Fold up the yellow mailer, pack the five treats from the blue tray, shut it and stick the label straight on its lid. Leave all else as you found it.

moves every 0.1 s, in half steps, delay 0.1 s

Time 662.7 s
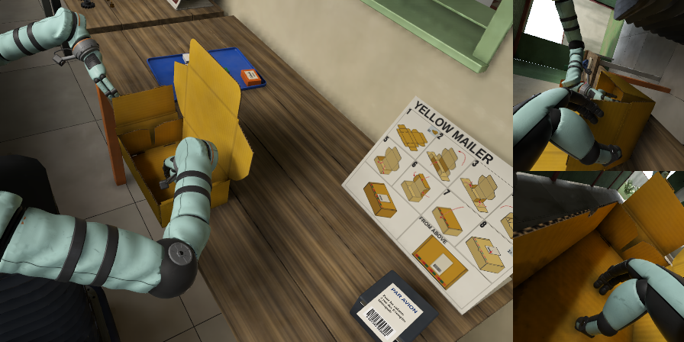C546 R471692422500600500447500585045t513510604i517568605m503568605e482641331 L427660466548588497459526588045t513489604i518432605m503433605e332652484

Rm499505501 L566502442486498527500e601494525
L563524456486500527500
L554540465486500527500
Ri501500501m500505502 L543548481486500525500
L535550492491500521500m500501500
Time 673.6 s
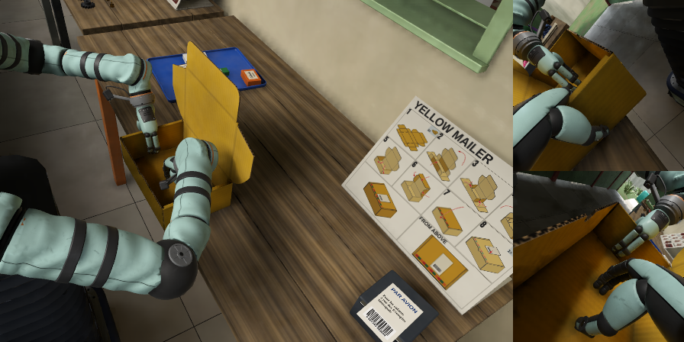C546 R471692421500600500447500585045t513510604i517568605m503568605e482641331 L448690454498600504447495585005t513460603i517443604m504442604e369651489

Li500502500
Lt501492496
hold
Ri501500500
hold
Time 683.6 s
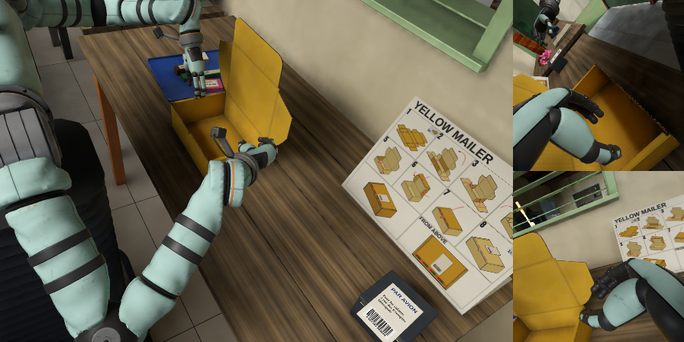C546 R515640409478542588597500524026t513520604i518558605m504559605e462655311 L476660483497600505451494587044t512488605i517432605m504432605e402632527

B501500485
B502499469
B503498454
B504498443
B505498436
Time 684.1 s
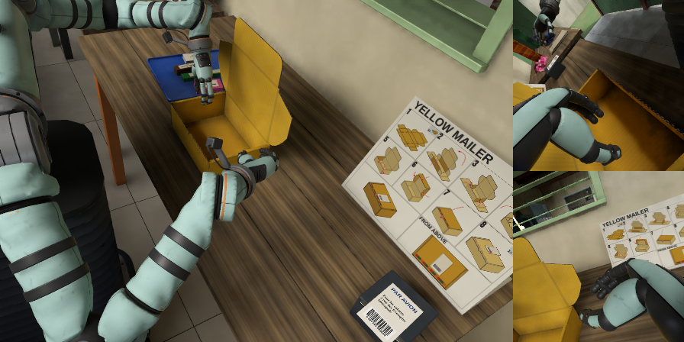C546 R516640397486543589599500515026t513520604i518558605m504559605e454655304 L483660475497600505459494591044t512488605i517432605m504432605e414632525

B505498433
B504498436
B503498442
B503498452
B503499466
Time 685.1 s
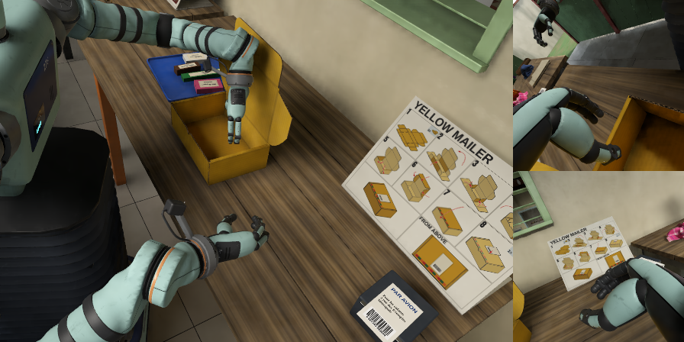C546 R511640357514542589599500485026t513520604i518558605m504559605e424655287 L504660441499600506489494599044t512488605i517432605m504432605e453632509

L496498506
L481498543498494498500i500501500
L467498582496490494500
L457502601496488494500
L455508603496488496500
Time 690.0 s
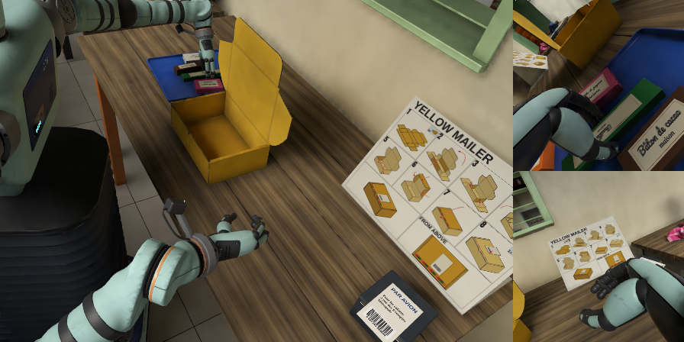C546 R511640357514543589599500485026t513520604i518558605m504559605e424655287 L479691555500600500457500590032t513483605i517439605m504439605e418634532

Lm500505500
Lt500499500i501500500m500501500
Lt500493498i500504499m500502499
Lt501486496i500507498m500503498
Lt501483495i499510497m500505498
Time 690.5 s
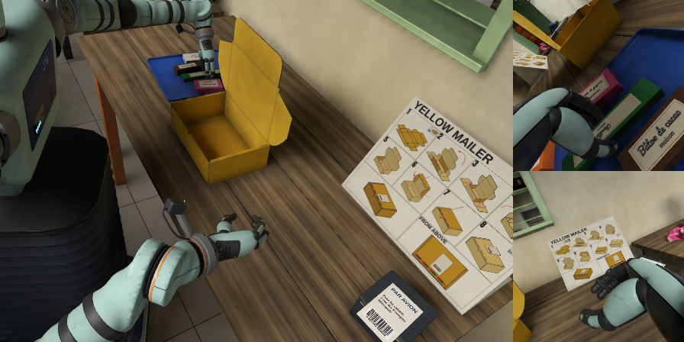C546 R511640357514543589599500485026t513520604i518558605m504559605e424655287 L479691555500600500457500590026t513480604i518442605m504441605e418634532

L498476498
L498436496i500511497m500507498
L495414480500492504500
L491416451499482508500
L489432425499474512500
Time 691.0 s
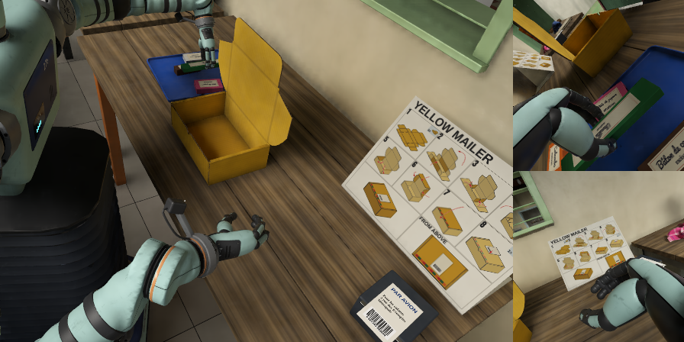C546 R511640357514543589599500485026t513520604i518558605m504559605e424655287 L479678552498600501453498588025t513479604i518442605m503442605e412629535

L488452409499470516500
L488468401497466516500
L488478401495466516500
L488480401495466514500
L488478401497464512500
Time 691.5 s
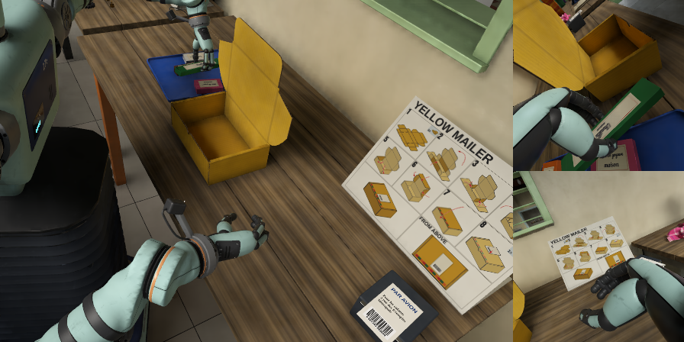C546 R511640357514542589599500485026t513520604i518558605m504559605e424655287 L476668524482598497428489568025t513480604i518442605m503442605e396614539

L490474405502464506500
L492472411506464500500
L497472420510466497500
L504474434514468493500
L512480445515468491500
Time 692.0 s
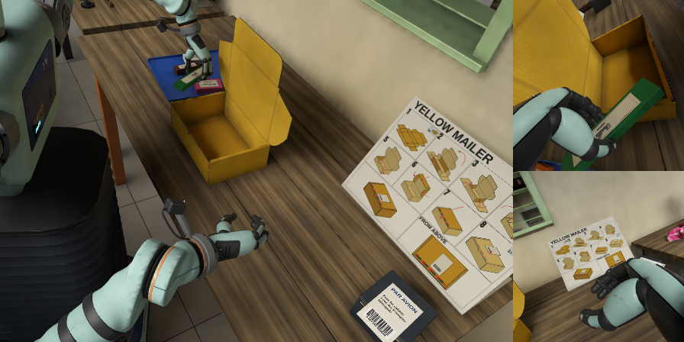C546 R511640357514542589599500485026t513520604i518558605m504559605e424655287 L475662503481598499411484543025t513480604i518442605m503442605e395601539

L521490449509466491500
L529498452505464490500
L531502452503462490500
L531504452503462492500
L533504452503464492500
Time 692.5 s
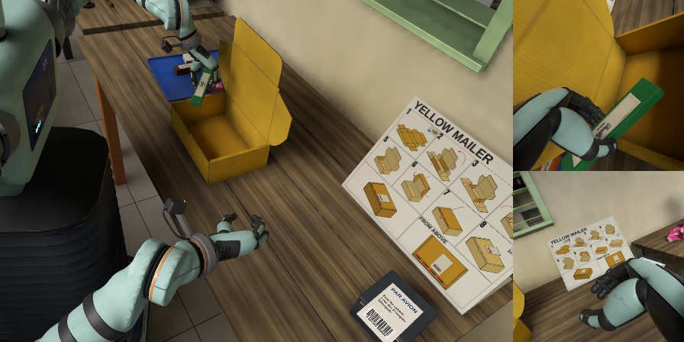C546 R511640357514543589599500485026t513520604i518558605m504559605e424655287 L483662489489599501401489505025t513480604i518442605m503442605e409612538

L535506452501464492500
L535508452501462492500
L535508454501462492500
L535510454501464492500
L533510454501464492500
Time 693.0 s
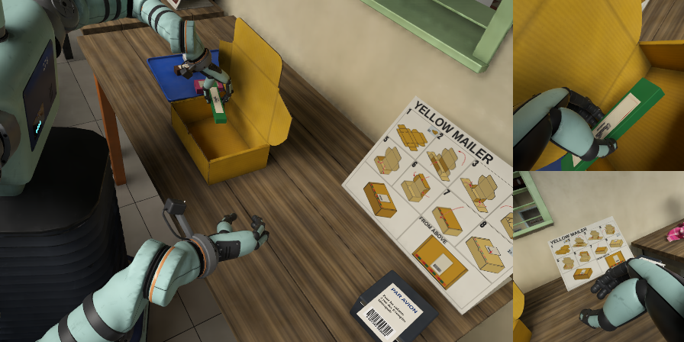C546 R511640357514543589599500485026t513520604i518558605m504559605e424655287 L494665476496600500405496470025t513480604i518442605m503442605e429626530

L533510454501464492500
L526508466502472494500t502484496
L511502485502486496500
hold
hold
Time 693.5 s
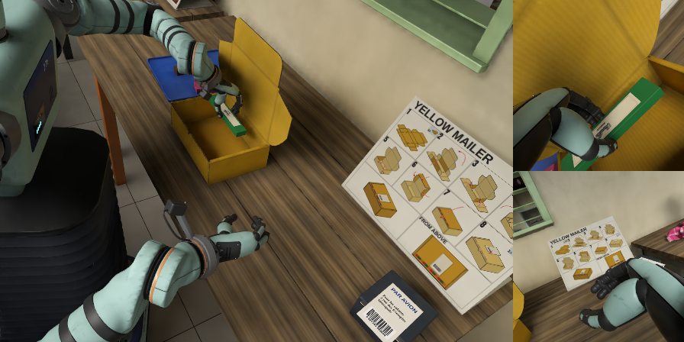C546 R511640357514542590599500485026t513520604i518558605m504559605e424655287 L500667468500600501412500452025t513480604i518443605m503442605e441631521

hold
hold
L498498502
L498500504
L498498502498500500500
hold
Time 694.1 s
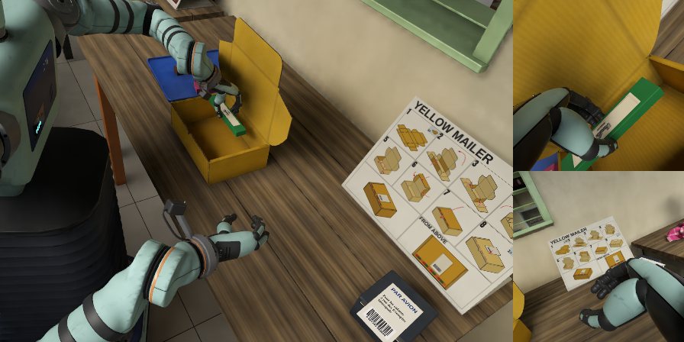C546 R511640357514542590599500485026t513520604i518558605m504559605e424655287 L500667469500600501412500452025t513480604i518443605m503442605e440631522

hold
L506536506
L513578511
L511592509
L504588504
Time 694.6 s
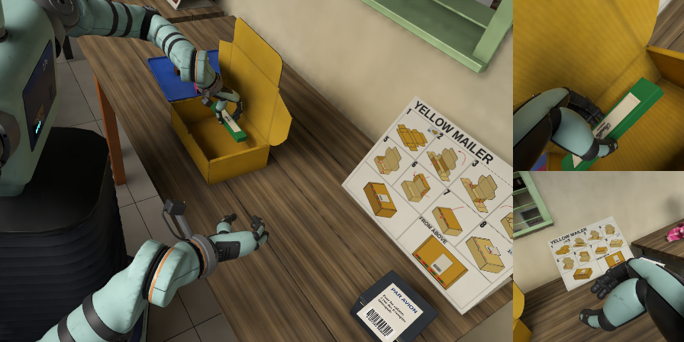C546 R511640357514542590599500485026t513520604i518558605m504559605e424655287 L502676470500600500412500452025t513480604i518443605m503442605e438636521

L498566502
L496540500
L498518500
hold
hold
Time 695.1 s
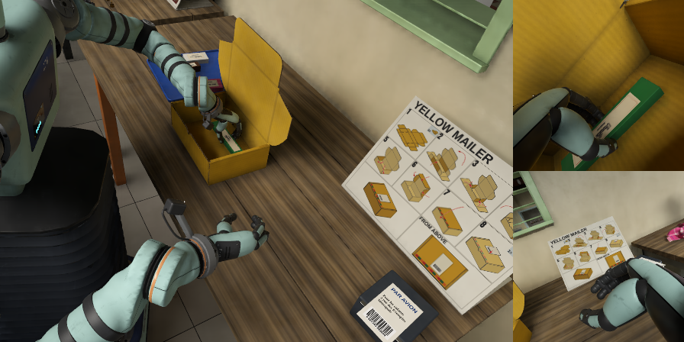C546 R511640357514542589599500485026t513520604i518558605m504559605e424655287 L502692471500600500412500452025t513480604i518443605m503442605e435643518

L498496500t501488497i499508498m500504499
L498494500t500496499i500503499m500501499
Lt500501500i500499500m500499500
L498486502t500501500m500499500
L494456504500504502500t500501500i500498500m500498500
L490426505498510502500t500502500i500498500m500497500
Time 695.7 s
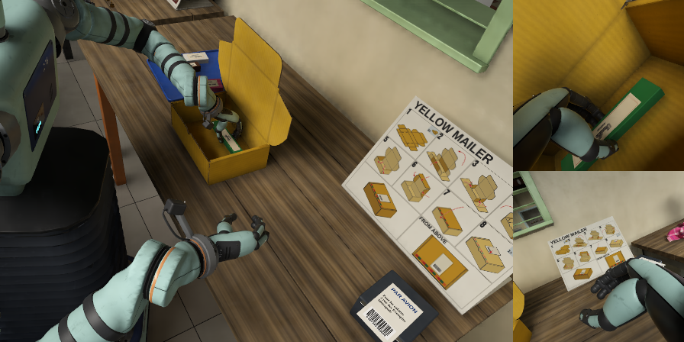C546 R511640357514542590599500485026t513520604i518558605m504559605e424655287 L502690471500600500412500452028t513482604i518441605m503441605e435643519

L479422509494520506500t500505500i500494500m500494500
L471430512489530509500t500511500i500489500m500489500
L467436516489534509500t500515500i500484500m500485500
L467438518489536509500m500488500
L467440518489536511500
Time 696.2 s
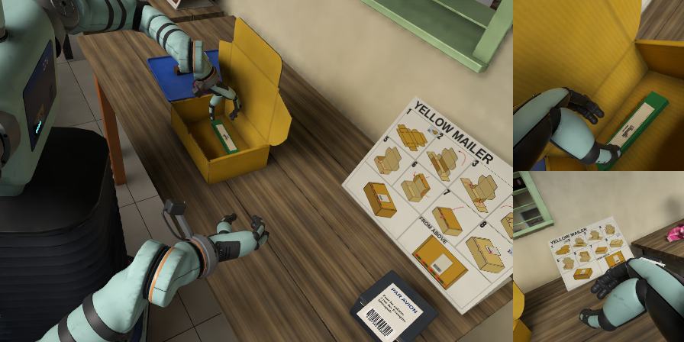C546 R511640357514542590599500485026t513520604i518558605m504559605e424655287 L497672473494600494404493472049t513491605i518430605m503430605e430630528

L469446518491536511500m500497500
L469452520491536511500
L469458522493536512500
L470466526493536510500
L472476530493536508500
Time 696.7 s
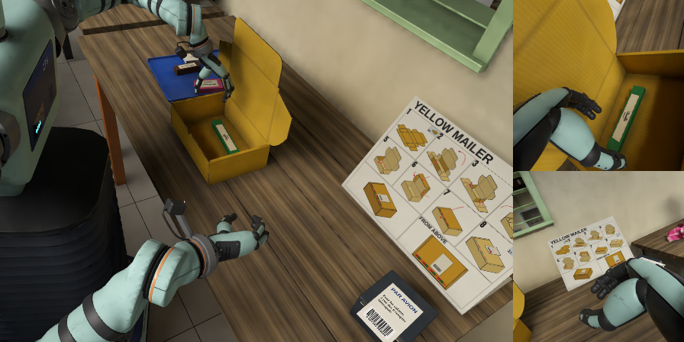C546 R511640357514542590599500485026t513520604i518558605m504559605e424655287 L487658479481598491402481510063t513499604i518423605m503423605e417613537

L472484534495536508500
L472490536495538508500
L473498540496538506500
L473506542496536506500
L473512546496536504500
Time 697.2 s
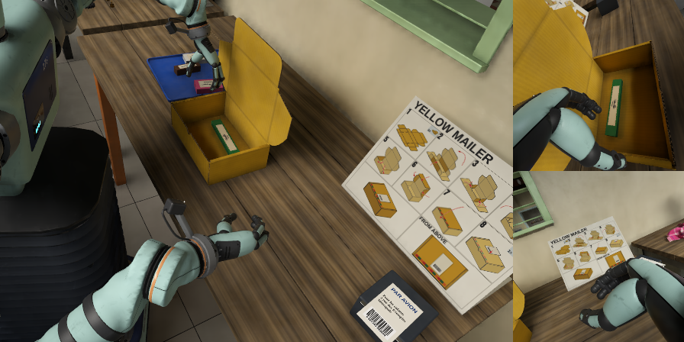C546 R511640357514542590599500485026t513520604i518558605m504559605e424655287 L479655489472596495413477544063t513499604i518423605m503423605e407606539

L475518548496538502500
L479524553496538502500
L482528557498536500500
L488530561498536496500e494536500
L492532566498538494500
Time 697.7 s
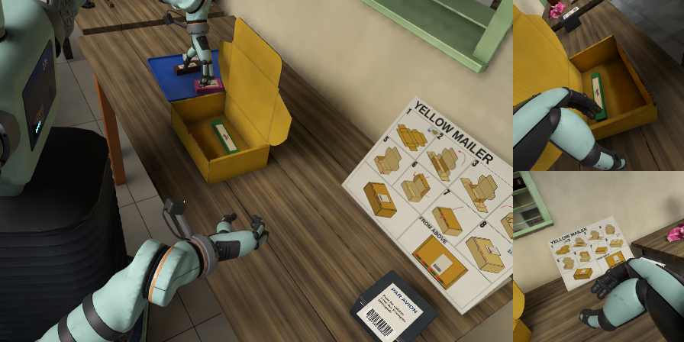C546 R511640357514542590599500485026t513520604i518558605m504559605e424655287 L474661502471596500432479570063t513499604i518423605m503423605e403608539

L499534570499536490500
L509534575497534486500
L519534579495532482500
L525534582495528478500
L533534580494526476500
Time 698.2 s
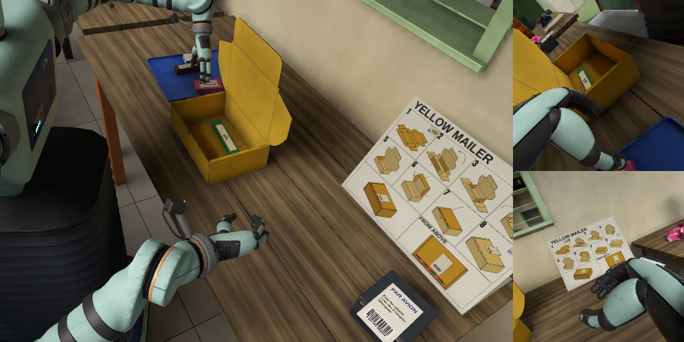C546 R511640357514543589599500485026t513520604i518558605m504559605e424655287 L477672525486599503459491591063t513499604i518423605m503423605e405623537

L533530574494524476500
L521518543497514484500
L507504512
hold
hold
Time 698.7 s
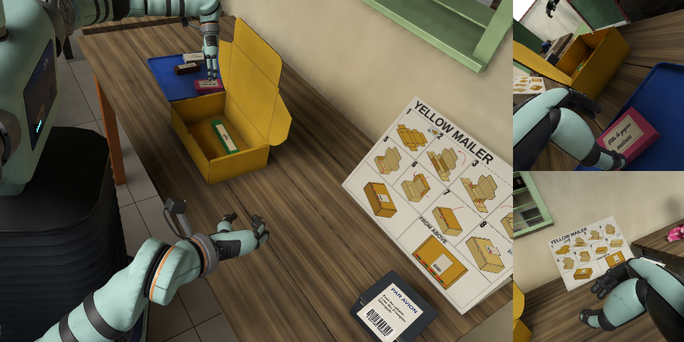C546 R511640357514543589599500485026t513520604i518558605m504559605e424655287 L483678538500600499471501596063t513499604i518423605m503423605e412629535

hold
hold
L500496498
L500496496
hold
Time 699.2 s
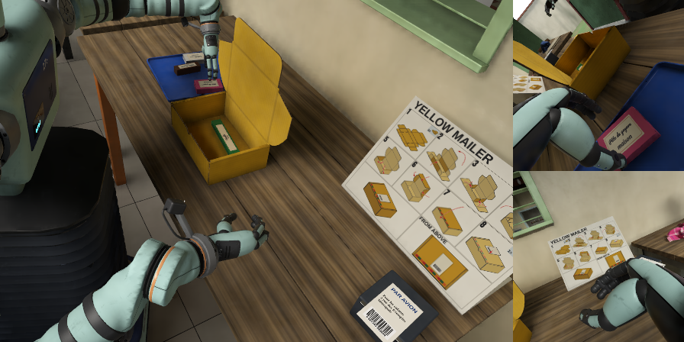C546 R511640357514543589599500485026t513520604i518558605m504559605e424655287 L483678538500600500471500596063t513499604i518423605m503423605e412629535

hold
hold
L498518498
L498540500
L496546500
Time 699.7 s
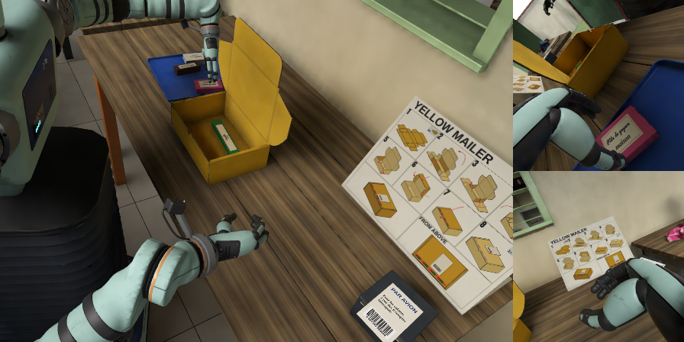C546 R511640357514543589599500485026t513520604i518558605m504559605e424655287 L483681538500600500471500596063t513499604i518423605m503423605e412630534

L496542500502502500500
L495524508
L493506514
L493504508
L498508502
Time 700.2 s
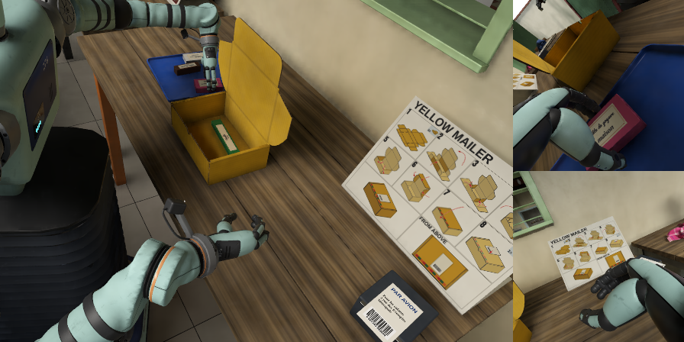C546 R511640357514543589599500485026t513520604i518558605m504559605e424655287 L482689540500600500472500596064t513499604i518423605m503423605e414635532

L500506500
hold
hold
L496496498
hold
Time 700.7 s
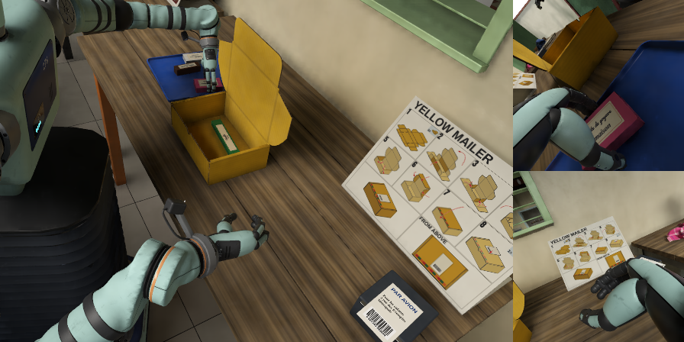C546 R511640357514543589599500485026t513520604i518558605m504559605e424655287 L482691540500600500472500596064t513499604i518423605m503422605e414636532

hold
Lt500496500i500505500m500503500
Lt500494500i500507500m500505500
hold
Lt500494500i500506500m500505500
Lt500495500i500501500m500505500
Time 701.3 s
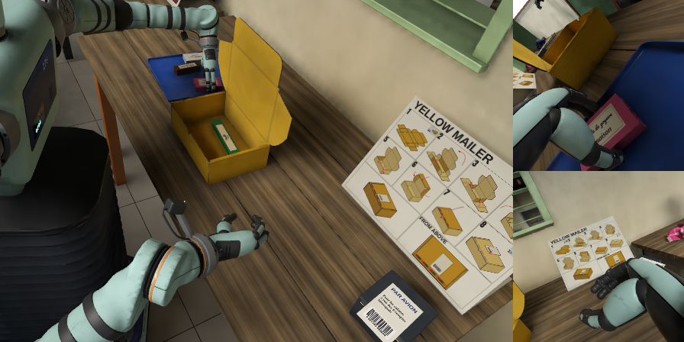C546 R511640357514543589599500485026t513520604i518558605m504559605e424655287 L482691540500600500472500596055t513494604i518428605m503426605e414635532

Lt499500500m500505500
Lt500496500i500503500m500501500
Lt500489500i500508500m500502500
Lt501482498i499511499m500504499
Lt501482498i499511499m500505499
L498490500t501482498i499512499m500506499
L498460498
L496426494500498500500
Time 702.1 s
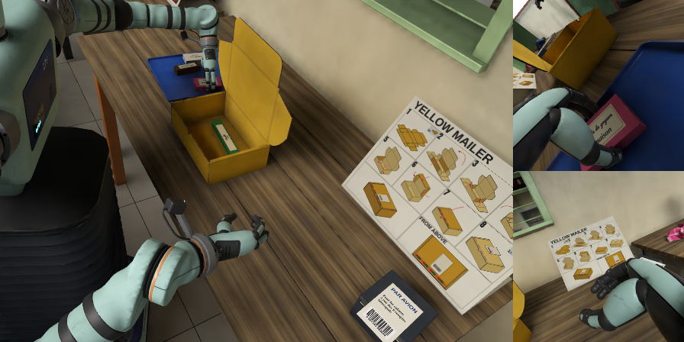C546 R511640357514543589599500485026t513520604i518558605m504559605e424655287 L482691540500600500472500596050t513492604i517430605m503429605e414635532

L488416473502490506500
L479420447503482514500
L473438426503478520500
L471454416501474522500
L480460411501470518500
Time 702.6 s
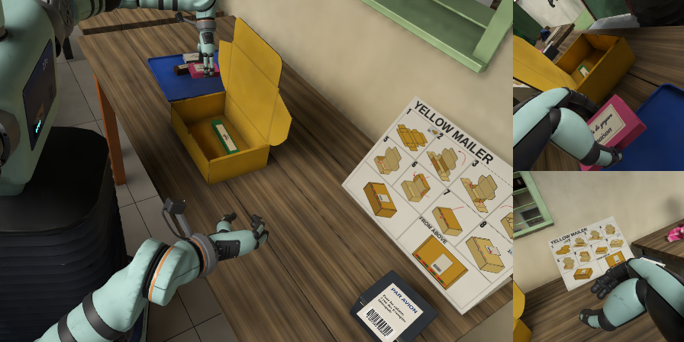C546 R511640357514542589599500485026t513520604i518558605m504559605e424655287 L478672530490599503461494592050t513492604i517430605m503429605e405623537

L492460407503468512500
L504462408506466506500
L516462411506466502500
L526462413508466497500
L530464416510466495500
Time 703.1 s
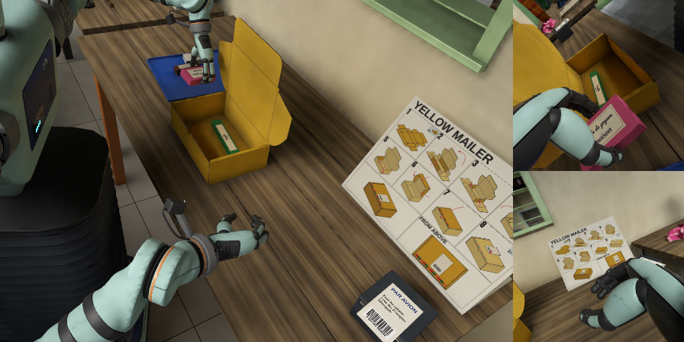C546 R511640357514542589599500485026t513520604i518558605m504559605e424655287 L477662505479598503436484575050t513492604i517430605m503429605e403612539

L531468422510468495500
L529474428508466495500
L524482435505466492500
L522490441505466492500
L517496447502466494500
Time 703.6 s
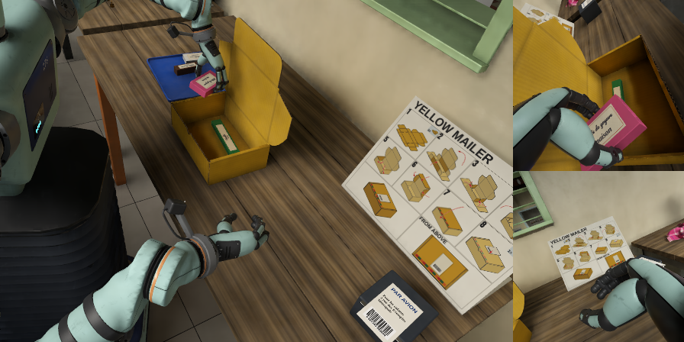C546 R511640357514543589599500485026t513520604i518558605m504559605e424655287 L486656485481598506415481550050t513492604i517430605m503429605e415611537

L513498451502466494500
L511502455500464494500
L509506456501464492500
L507508458501466492500
L507508460501466492500
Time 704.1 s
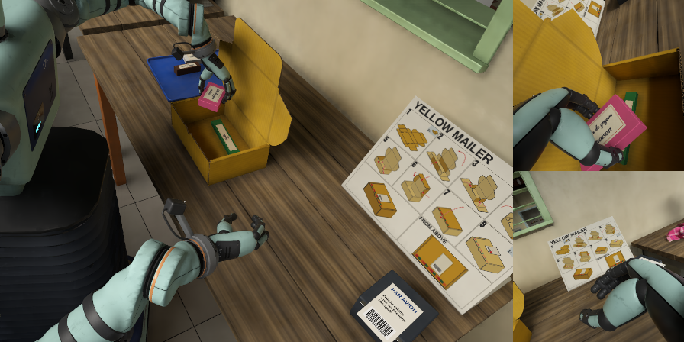C546 R511640357514543589599500485026t513520604i518558605m504559605e424655287 L490657472485599503403485518050t513492604i517430605m503429605e427616533

L506510462501466492500
L504512462501466492500
L502512464501466492500
L502514466501466492500
L500516468501466492500
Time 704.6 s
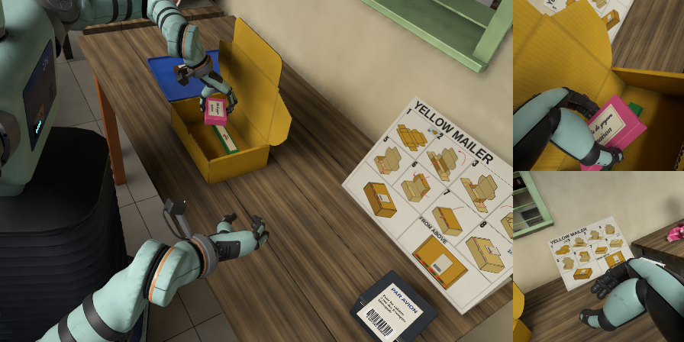C546 R511640357514542589599500485026t513520604i518558605m504559605e424655287 L493662460492600500402492482050t513492604i517430605m503429605e442622523

L500516468501466492500
L500516468501466492500
L500516472501468492500
L499508484500480494500
hold
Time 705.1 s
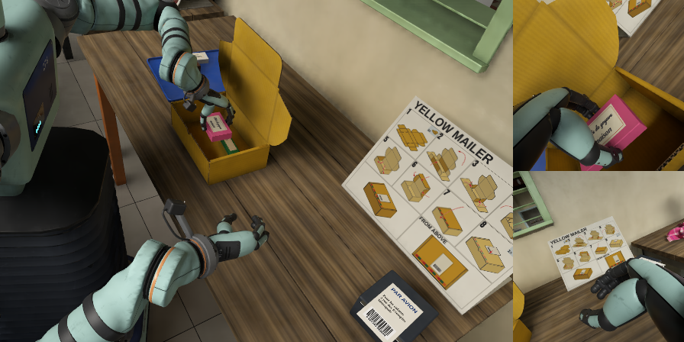C546 R511640357514542589599500485026t513520604i518558605m504559605e424655287 L494667452499600500411499455050t513492604i517430605m503429605e452624514

hold
hold
L498496500
L498504500
L500538500e490538495
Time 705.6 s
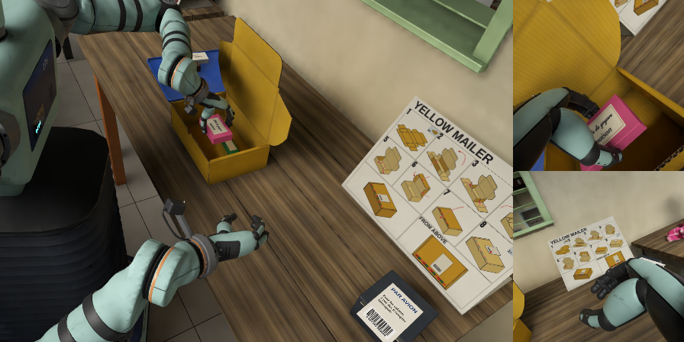C546 R511640357514542589599500485026t513520604i518558605m504559605e424655287 L494667452500600500412500452050t513492604i517430605m503429605e453624513

L502572502t500482498i500512499e480562493
L502588502
L498586502
L496564502
L496538500
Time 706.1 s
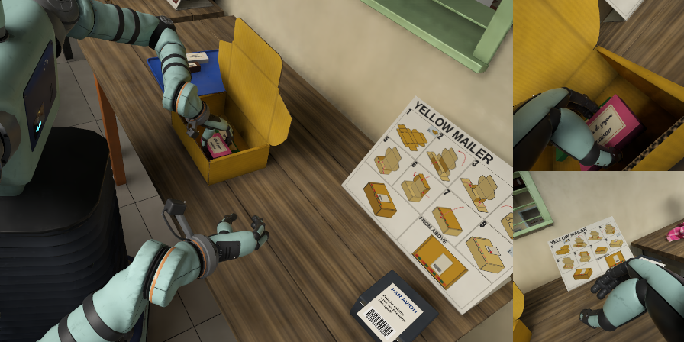C546 R511640357514542589599500485026t513520604i518558605m504559605e424655287 L495688452500600500412500452050t512492604i518430605m503429605e447639511

L498516500
hold
hold
hold
Lt500491500i500506500m500503500
L498496500t500499500i500500501m500500501
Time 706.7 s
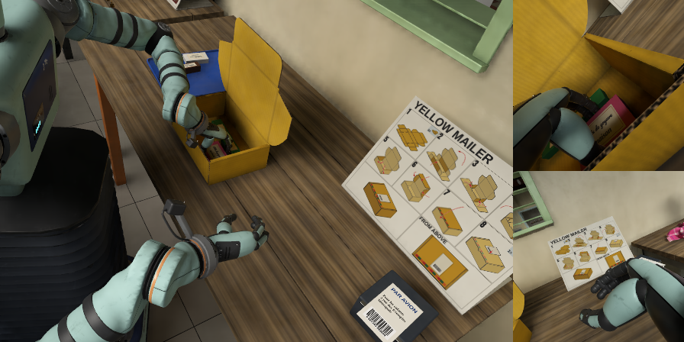C546 R511640357514542590599500485026t513520604i518558605m504559605e424655287 L495691452501600500412500452051t512492604i518430605m503429605e447640511

L498494500t500501500i500499500m500499500
L498486502t500501500i500498500m500498500
L498454502t500502500i500498499m500498499
L498418502t500502500i500497500m500497500
L498398502500498500500t500507500i500493500m500494500e526440508
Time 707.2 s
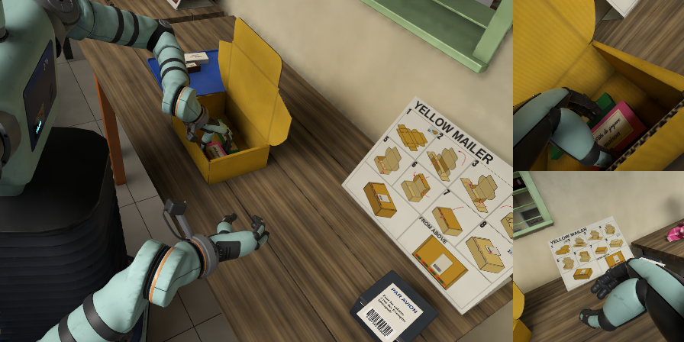C546 R511640357514542590599500485026t513520604i518558605m504559605e424655287 L494682452500600500412500452056t512495605i518427605m503426605e448636512

L498392506
L497390514498496502500t501504500i500496500
L494392524496494502500
L489400541492490501500
L486414559488484503500
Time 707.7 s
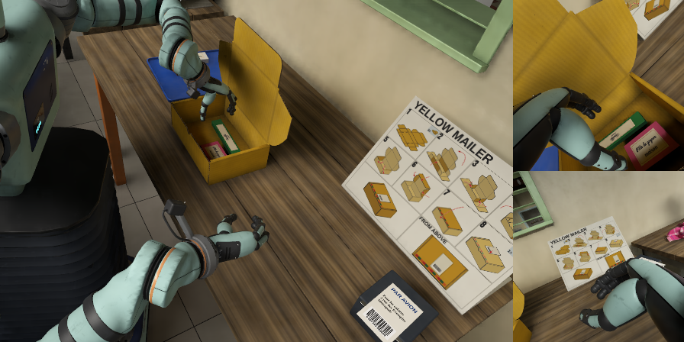C546 R511640357514542590599500485026t513520604i518558605m504559605e424655287 L494656456500600497414499449067t513500605i518421605m503421605e452618516

L483454581484478503500e430468562
L480494599482474503500e406498566
L475522605482474501500
L473534600486474499500
L469532600492474501500
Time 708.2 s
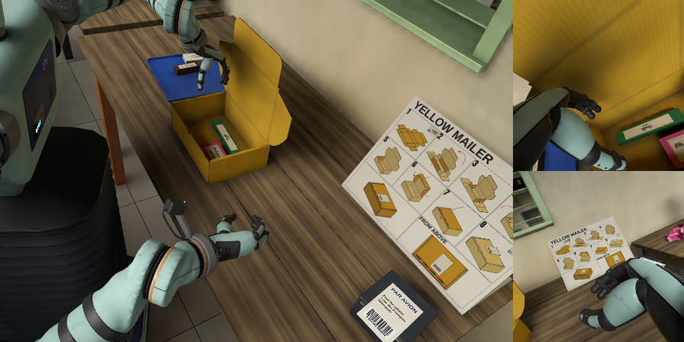C546 R511640357514542590599500485026t513520604i518558605m504559605e424655287 L488651480502598481427488432067t513500605i518421605m503421605e430610532

L466522598496472502500
L462508598504470504500
L458496597510470507500
L454484593515472511500
L452476587519472515500
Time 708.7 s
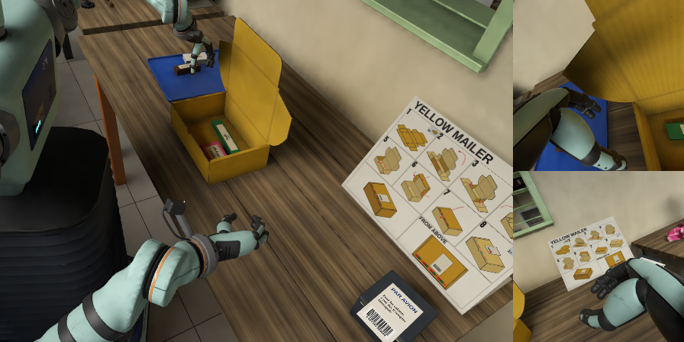C546 R511640357514542590599500485026t513520604i518558605m504559605e424655287 L478655507503598483449487415067t513500605i518421605m503421605e406596538

L458478589519470515500
L464488594517470513500
L470504596513468511500
L478518599510464507500
L486528599508464505500
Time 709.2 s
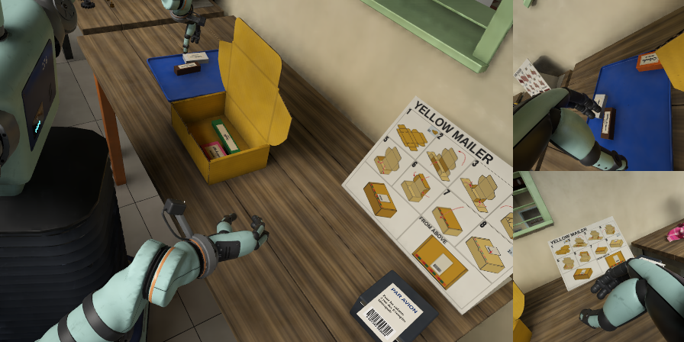C546 R511640357514542590599500485026t513520604i518558605m504559605e424655287 L468654536494600497481495402067t513500605i518421605m503421605e398584536

L492538598506464502500
L496546596506464498500
L498550594506464496500
L500552592504464496500
L504556588504464494500
